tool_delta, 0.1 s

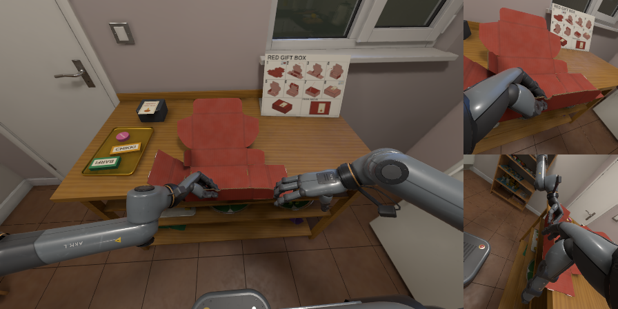R 197 464 237, -15 99 2, -98 -15 13, 96, tips 17 -24 117, 30 115 118, 6 116 119, -19 116 116. L -57 502 300, 73 68 -1, 3 -5 -100, 0, tips 17 -38 123, 24 -51 124, 6 -52 124, -13 -53 121. Base. Head -4 47. Camera 1404, 0 73 68, 100 0 0

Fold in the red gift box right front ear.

R489501535500501500500t500501499i499498501m500498501r501498501 L498499502500500499500t506466483i498520489m500512493r500505498 B500500500
